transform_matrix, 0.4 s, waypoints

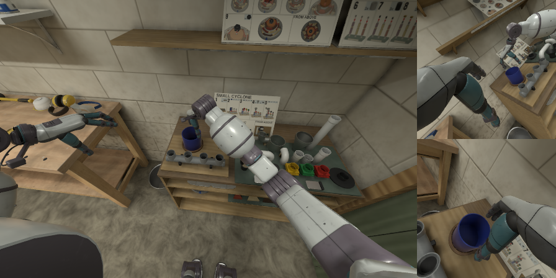R 695 153 177, 1 -2 -100, 87 49 0, 105, tips 21 -6 154, 30 119 155, 6 120 155. L 444 483 335, 36 -20 -91, -79 45 -41, 119, tips 21 14 152, 30 -130 154, 6 -130 154. Base. Camera 121 10 755, 65 7 -75, 11 -99 0
right matrix: -0.494 0.869 0.007 0.695 0.869 0.494 -0.015 0.153 -0.017 -0.001 -1.000 0.177; gripper: 0.105; thumb: 0.021 -0.006 0.154; index: 0.030 0.119 0.155; middle: 0.006 0.120 0.155
left matrix: -0.497 -0.789 0.361 0.444 -0.868 0.453 -0.203 0.483 -0.003 -0.414 -0.910 0.335; gripper: 0.119; thumb: 0.021 0.014 0.152; index: 0.030 -0.130 0.154; middle: 0.006 -0.130 0.154
base: 0.000 0.000 0.000

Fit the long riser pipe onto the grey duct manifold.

right matrix: -0.480 0.877 0.005 0.688 0.877 0.480 -0.015 0.051 -0.016 -0.003 -1.000 0.182; gripper: 0.077; thumb: 0.022 0.008 0.154; index: 0.030 0.103 0.155; middle: 0.006 0.103 0.155
left matrix: -0.496 -0.790 0.360 0.444 -0.868 0.453 -0.202 0.482 -0.004 -0.413 -0.911 0.334
